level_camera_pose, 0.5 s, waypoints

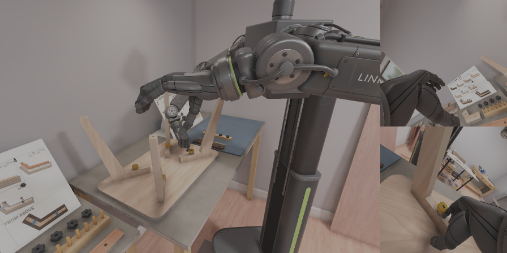R -35 530 952, 0 100 0, 59 0 -80, 28, tips 13 10 104, 12 64 105, 5 37 62, -9 33 56, -18 33 50. L -47 127 340, -51 85 12, 83 52 -20, 67, tips 12 1 105, 17 -79 106, 3 -79 105, -11 -79 102, -23 -80 90. Base. Camera 605, 0 39 92, 100 1 0
R491633488500600500559500420028t500500500i500500500m500500500r500500500l500500500 L488532335449585512583552480067t500500500i500500500m500500500r500500500l500500500 B500500500

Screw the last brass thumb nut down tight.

R493633491500600500560500420029t500501500i502504501
